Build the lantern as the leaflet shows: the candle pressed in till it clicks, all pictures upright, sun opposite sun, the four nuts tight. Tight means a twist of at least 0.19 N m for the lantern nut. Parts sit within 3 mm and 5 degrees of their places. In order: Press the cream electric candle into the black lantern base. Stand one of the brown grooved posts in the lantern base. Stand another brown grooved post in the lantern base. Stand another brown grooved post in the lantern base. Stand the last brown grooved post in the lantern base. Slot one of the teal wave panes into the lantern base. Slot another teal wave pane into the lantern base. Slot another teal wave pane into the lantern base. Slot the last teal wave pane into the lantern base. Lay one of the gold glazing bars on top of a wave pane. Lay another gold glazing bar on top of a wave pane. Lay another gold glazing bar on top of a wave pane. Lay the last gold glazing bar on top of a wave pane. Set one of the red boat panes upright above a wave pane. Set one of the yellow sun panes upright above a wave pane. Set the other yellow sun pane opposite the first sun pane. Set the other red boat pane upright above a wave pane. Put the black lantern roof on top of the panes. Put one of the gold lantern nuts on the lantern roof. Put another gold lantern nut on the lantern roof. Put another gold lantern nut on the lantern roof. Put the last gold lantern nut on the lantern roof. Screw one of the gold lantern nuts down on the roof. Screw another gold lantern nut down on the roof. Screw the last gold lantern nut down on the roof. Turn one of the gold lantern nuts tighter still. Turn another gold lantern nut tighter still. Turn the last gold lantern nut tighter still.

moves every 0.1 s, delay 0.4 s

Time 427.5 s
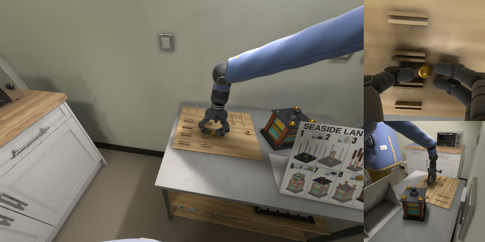C542 R546645386500600500599500483033t500471659i515527661m485527660e620501329

hold
Rt500506500i500495500m500495500
hold
Ri500495500m500495500
Rt500503500i500495500m500495500
Ri500495500m500495500
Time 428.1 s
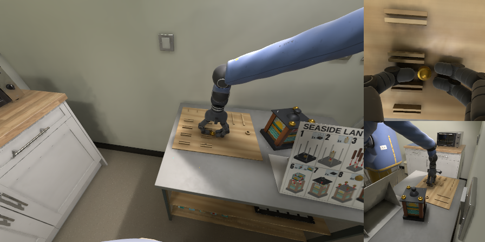C542 R546646386500600500599500483027t500474659i515524660m485524660e620501330

Rt500503500i500495500m500495500
Rt500504500i500495500m500495500
Rt500499500i500495500m500495500
Ri500500499m500495500
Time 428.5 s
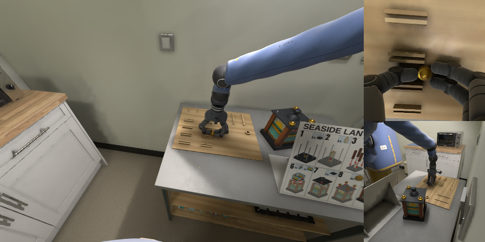C542 R546646386500600500599500483018t500478659i515519660m485519660e620501329

Rt500501499i500498499m500499499
R498500500t500505498i500498499
Ri500498499
Rm500498499
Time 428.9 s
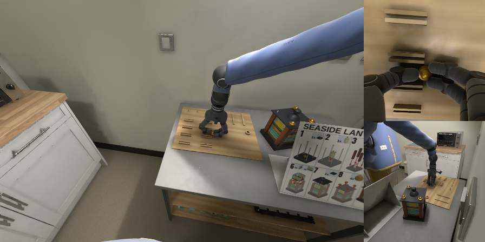C542 R546645386500600500599500483014t500478659i515515661m485514661e620501329

Ri500497499
R499497499
R499494499
R499490500500500501500
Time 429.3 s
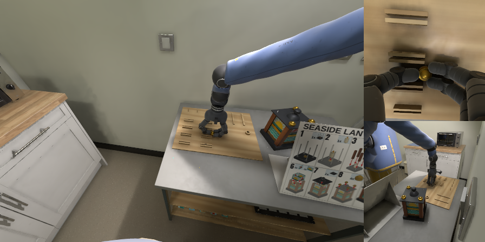C542 R546646386500600500599500483013t500480658i515516660m485515660e620501330

R499487500i500496498
R503481500500503500500
R509473500500506500500
R520464500500512500500e517482481
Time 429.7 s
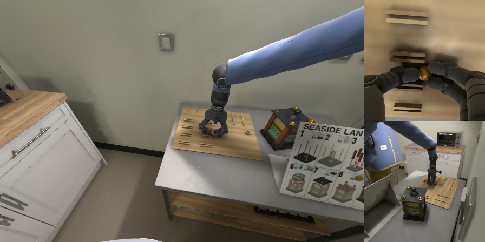C542 R546644386500600500599500483013t500480658i515516661m485515660e620500329

R534459500500520500500e524480475
R545457501500526500500e532484470
R552459501500530500500e536489469
R556463501499532499500e535492469
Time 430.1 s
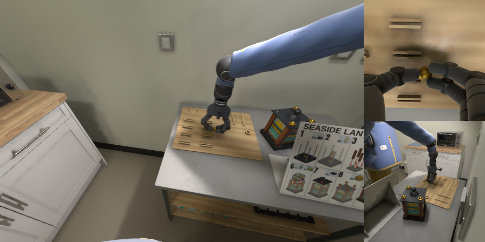C542 R551633386499600501597501474013t500480658i515516660m485515660e625494323

R558466502499534499500e532494470
R559469502499535499500e530497470
R560471502499535499500e528498471
R561474501499535499500e526501473
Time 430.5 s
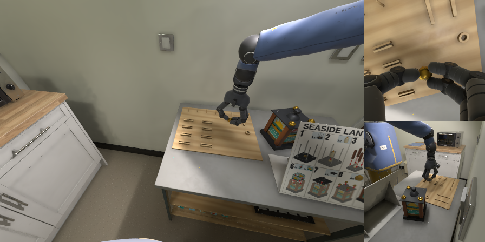C542 R572617386499600501578502437013t500480658i515516660m485515660e639488310

R562477501499536499500e525503475
R559483501499535499500e522506479
R552489502500531499500t500504499m500497498e518507484
R539498501500523499500
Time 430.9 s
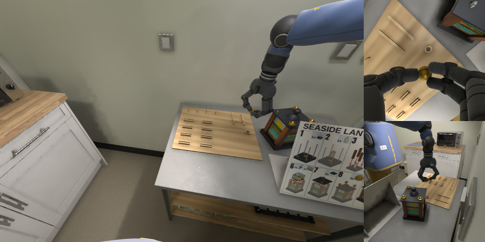C542 R597605387499600501537501407013t500480658i515516660m485515660e652486296

R523504500500514499500
R509506500500506499500
R501503500500502499500
hold
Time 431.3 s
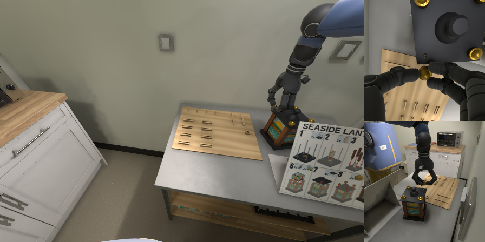C542 R619601388498600501494501400013t500480659i515516660m485515660e660489288

R498499499500500499500
hold
R499500499
R499503498
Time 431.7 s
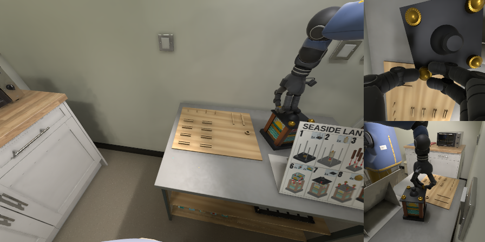C542 R622603388499600501488501401013t500480659i515516660m485515660e661491288

R498504498
R498504499
R499503500
R499502500
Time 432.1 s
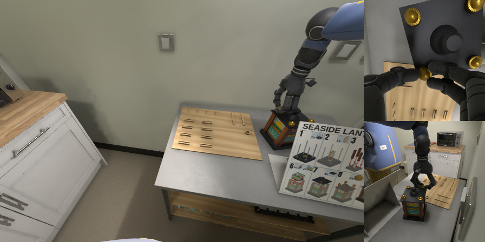C542 R622604387500600501488500401013t500480659i515516660m485515660e661491288

R499501499
hold
hold
R499499499500520500500
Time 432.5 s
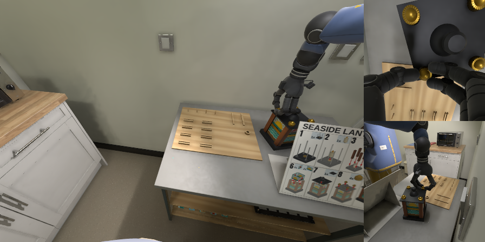C542 R622606388500600501488500401013t500480659i515516660m485515660e661492288

R499499499500541500500e506512501
R499499499500550500500
R499499499500551500500
R499499499500550500500e506514501
R499499499500550500500
